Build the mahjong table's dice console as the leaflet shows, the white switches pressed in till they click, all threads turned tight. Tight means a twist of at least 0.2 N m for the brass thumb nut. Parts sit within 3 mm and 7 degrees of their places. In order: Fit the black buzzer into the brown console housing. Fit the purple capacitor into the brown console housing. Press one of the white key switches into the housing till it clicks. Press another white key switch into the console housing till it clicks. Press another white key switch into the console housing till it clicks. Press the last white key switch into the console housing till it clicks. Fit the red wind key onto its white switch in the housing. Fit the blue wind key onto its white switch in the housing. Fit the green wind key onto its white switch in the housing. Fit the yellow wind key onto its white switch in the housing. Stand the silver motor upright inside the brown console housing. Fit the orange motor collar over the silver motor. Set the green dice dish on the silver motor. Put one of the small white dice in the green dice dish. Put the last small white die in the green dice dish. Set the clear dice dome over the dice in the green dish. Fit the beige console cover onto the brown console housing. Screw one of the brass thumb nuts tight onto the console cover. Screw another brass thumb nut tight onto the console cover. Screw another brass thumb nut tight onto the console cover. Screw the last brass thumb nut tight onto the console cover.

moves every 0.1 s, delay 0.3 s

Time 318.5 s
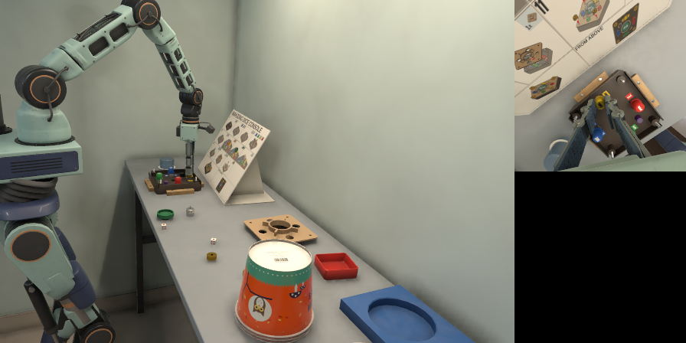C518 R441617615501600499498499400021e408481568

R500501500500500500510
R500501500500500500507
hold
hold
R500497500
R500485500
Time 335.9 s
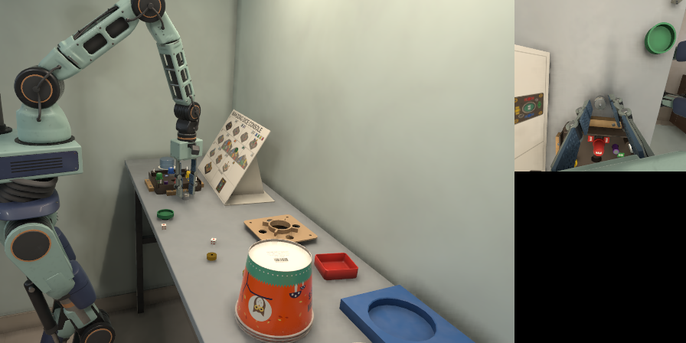C518 R444623576500600500429500429039e418476544

hold
hold
hold
hold
R500498500500500500495
R499485502
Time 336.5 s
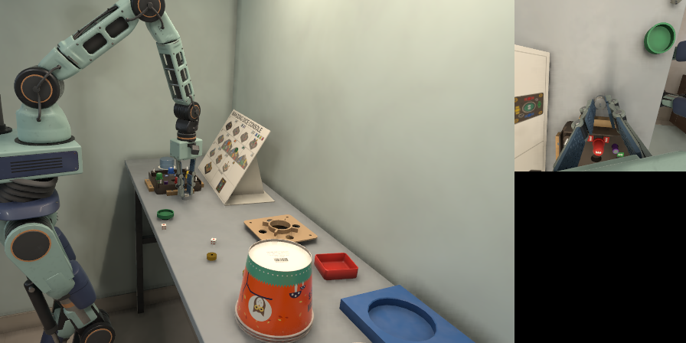C518 R444623576500600500429500429024e418476544

R498471505
R494463515
R489465526
R484474537e484489510
R481484543e489497517
R480495545e493503524
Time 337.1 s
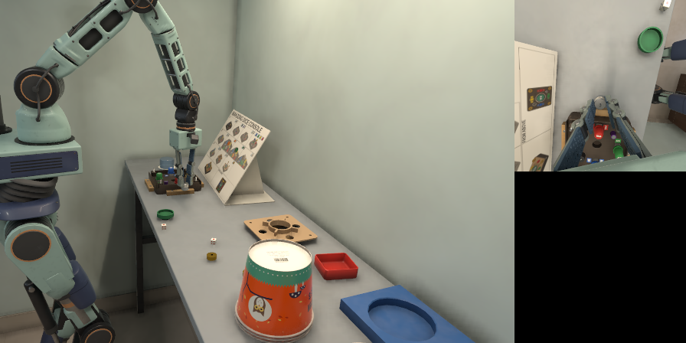C518 R441609582500600500429500430024e410467542

R480503545e496508528
R482515539e501514529
R486524530e504518528
R492525517e506517521
R497521506e505513512
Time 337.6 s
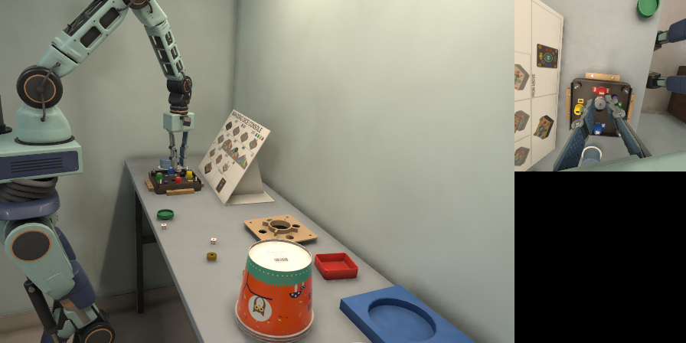C518 R431606603500600499429500429024e407470555

R500512500e504507505
hold
hold
hold
hold
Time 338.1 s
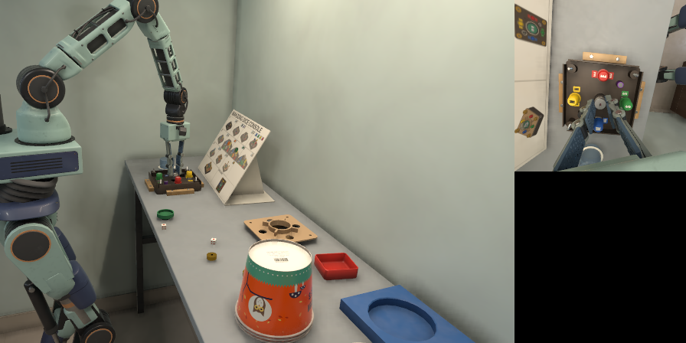C518 R428616610500600500429500429024e409476562

R500500500
R500502500
R500504500
R500505500
R500504500
R500504500
R500504500
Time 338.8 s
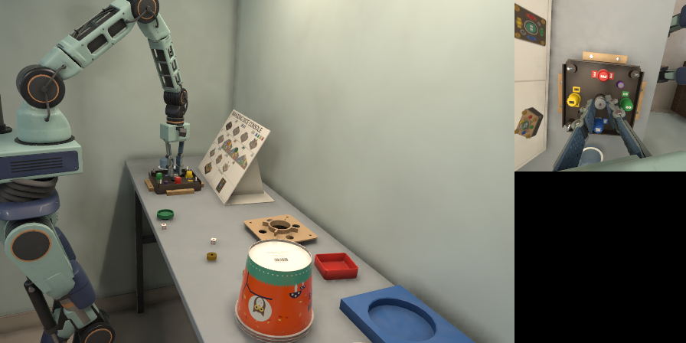C518 R428618609500600500429500429024e409477562

R500505500
R500505500
R500505500
R500504500
R500502500
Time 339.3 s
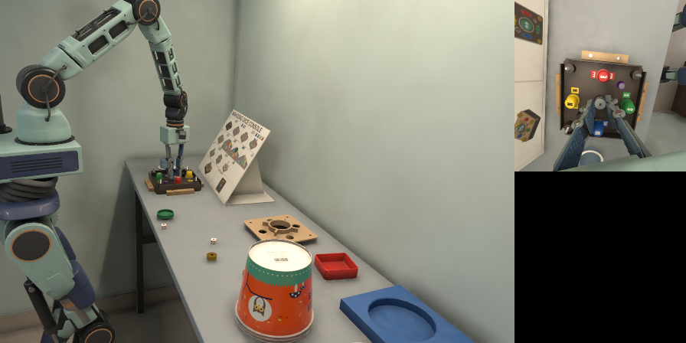C518 R428620609500600500429500430024e410478564

hold
hold
R500500500
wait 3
R500500500500500500510
R500500500500500500507
hold
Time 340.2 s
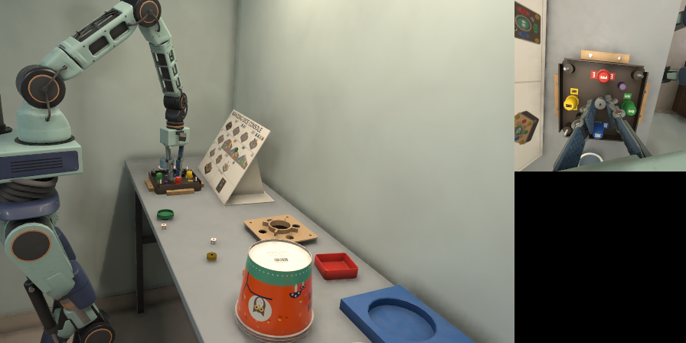C518 R428621609500600500429500430024e410479564

hold
R500497500
R500488500
R500479500
R500474500
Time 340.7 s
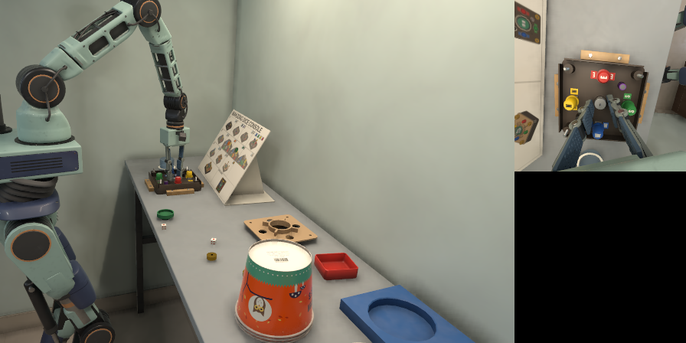C518 R428620609500600500429500430031e410478564

R500476499
R500481500
R500487500
hold
hold
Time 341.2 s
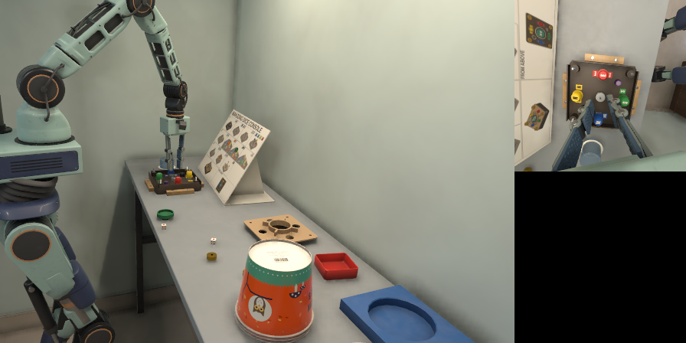C518 R428609609501600500429501429031e406471559

hold
hold
B499497500
B498492500
B497486500
B497482500
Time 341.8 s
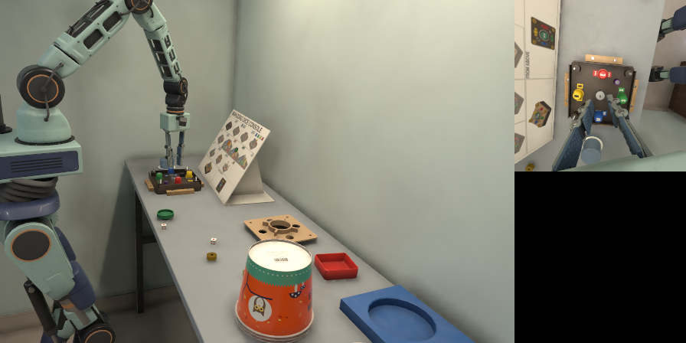C518 R428607609500600500429500430031e405470557

B496478500
B495475500
R500499500 B494471500
B493468500
B493466500
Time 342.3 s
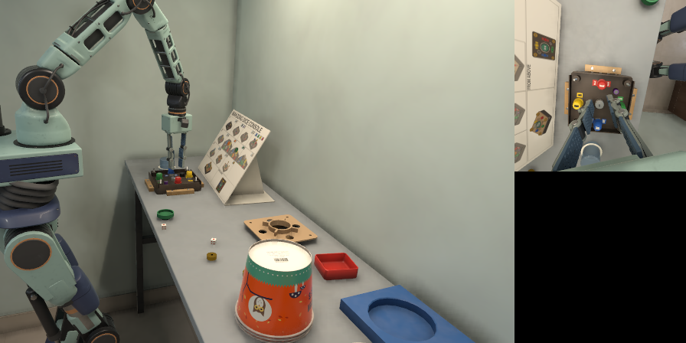C518 R432607600500600500429500430031e410470548

B492465500
B492463500
B492462500
B493463500
B493464500
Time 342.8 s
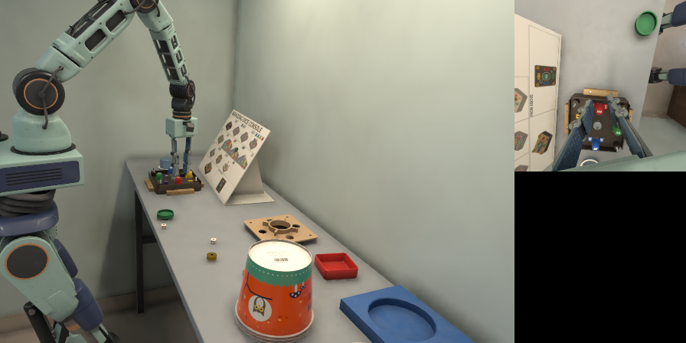C518 R439607584500600500429500430031e417470531

B493465500
B493466500
B493469500
B494472501
B495476501
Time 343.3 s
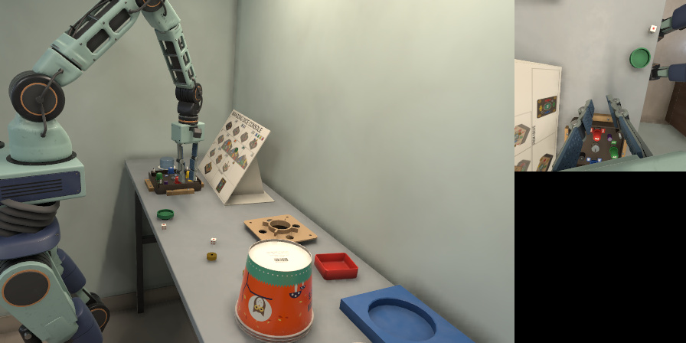C518 R449607564500600500429500430031e426470512

B496480500
B497484499
B497488500
B498493500
hold
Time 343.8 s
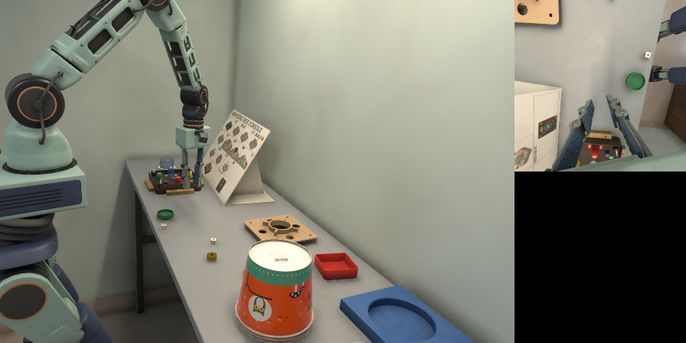C518 R453607553500600500429500429031e431470501

hold
hold
hold
R501498498500499500518
R505490487500496500500
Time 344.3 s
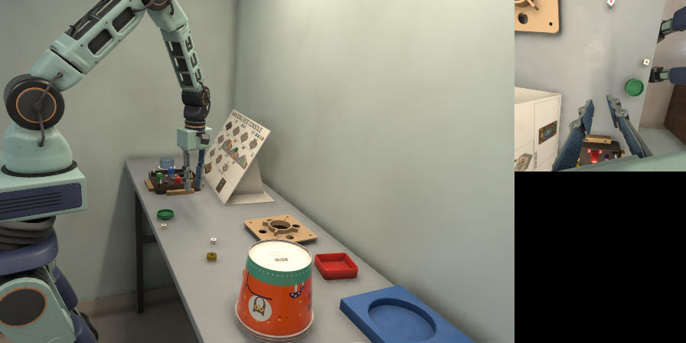C518 R454607551500600500429500429031e432470499

R510481475500493500500
R515479463500491500500
R518481455500489500500
R519484452500488501500
R519485452500489501500
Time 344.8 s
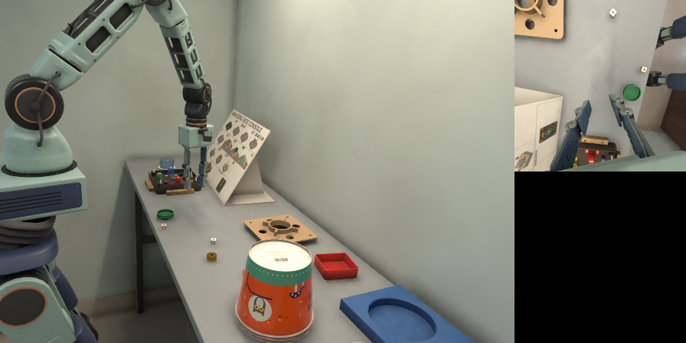C518 R457602544501600500434501424049e431465490

R520486451499490500500e497491465
R520487451499490500500
R521489451500490500500
R520489451500490500500
R520490451499490500500
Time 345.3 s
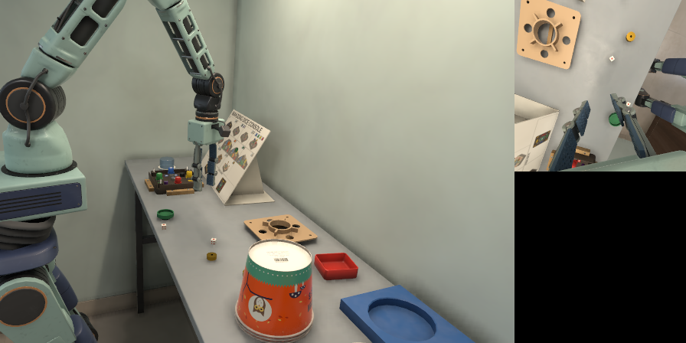C518 R469593515500600500453500412049e429459471

R520490451499490500500
R520491451499491500500
R521492450500491500500e497501474
R520492451500490500500e499503474
R521493451499490500500e499503476
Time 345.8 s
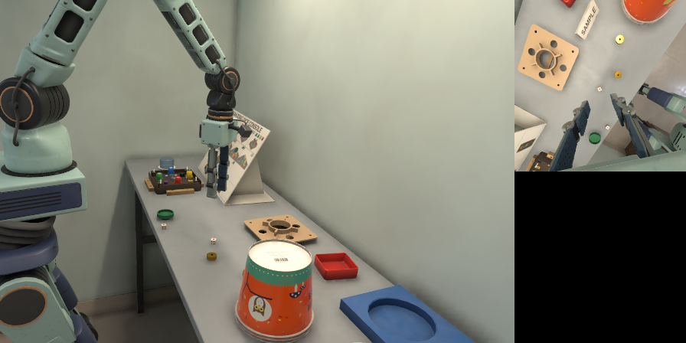C518 R479588491500600500468500405049e426457457

R520493451499491499500e500504478
R520494450499491499500
R520495450499491500500
R521496450499491500500
R521496450500491500500
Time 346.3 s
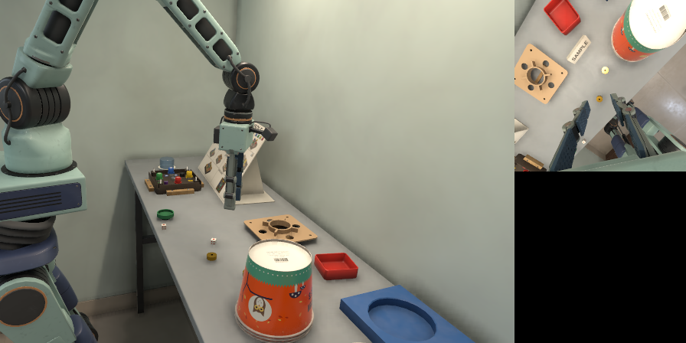C518 R492583462500600500487500401049e426459443

R520496449500490500500
R520498450499490499500e505515474
R520499450499491499500
R520500450499491500500
R520501450499490500500
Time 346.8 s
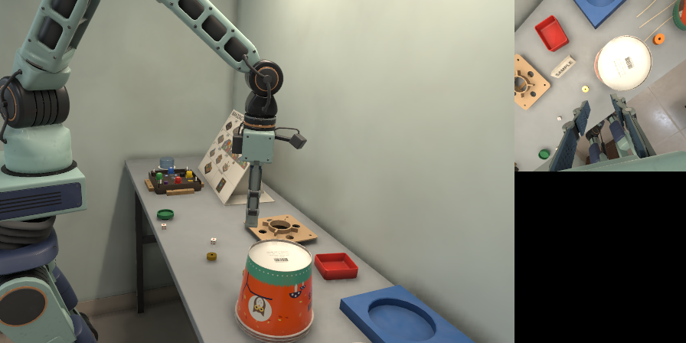C518 R502581437499600500503500400049e429466430

R521503450500490499500
R521504450500490499500
R520507451499490499500
R520510452499490499500e514533480
R519515452499490500500e515539480
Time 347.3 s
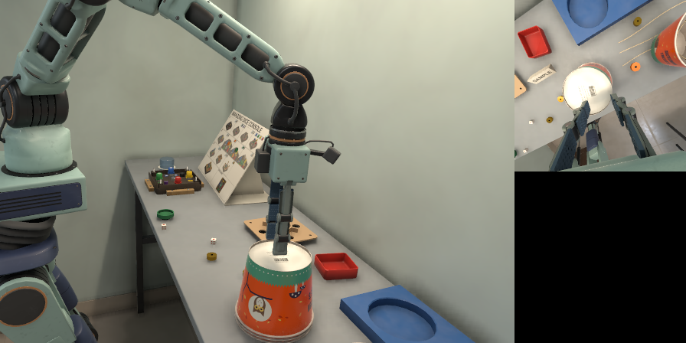C518 R514581410499600500521500402049e435478418

R518521454499490500500
R516529462499492499500
R512535472499495499500
R508533485
R504525495
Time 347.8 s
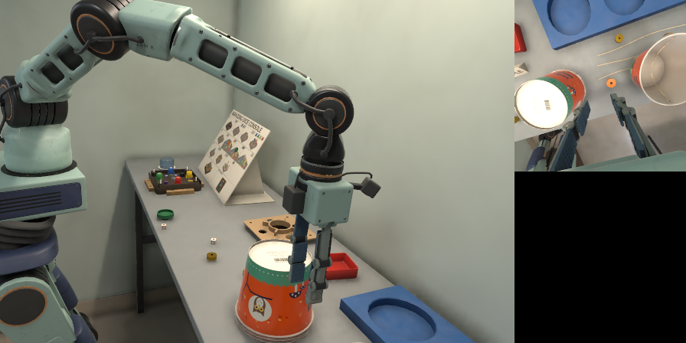C518 R525591383499600500540500408049e444500409

R501514499
hold
hold
hold
hold
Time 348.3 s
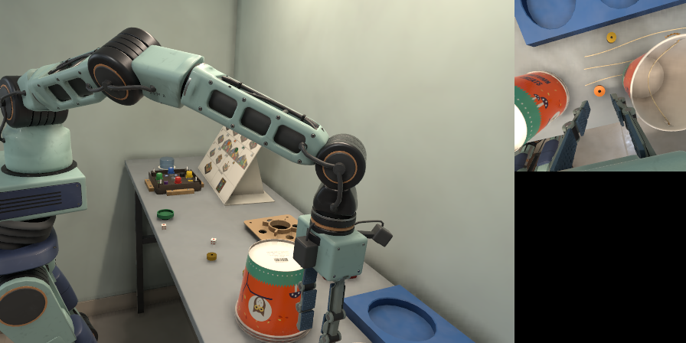C518 R527602379499600499542500409049e448509407

R500509501
R500518501
R500523501
R501522501
R501521501
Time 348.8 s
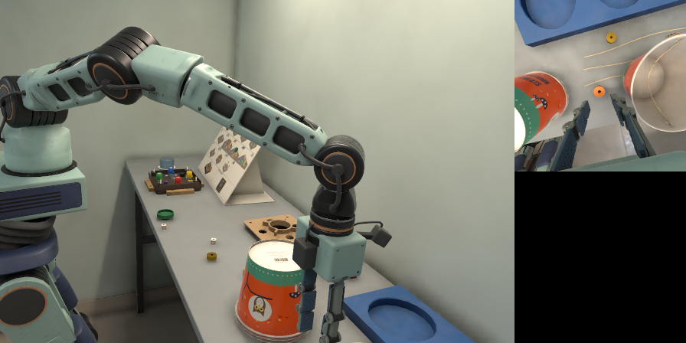C518 R527605379500600499542499409049e448510407

R500523501
R500522501
R500522501
R501520500
R500518500
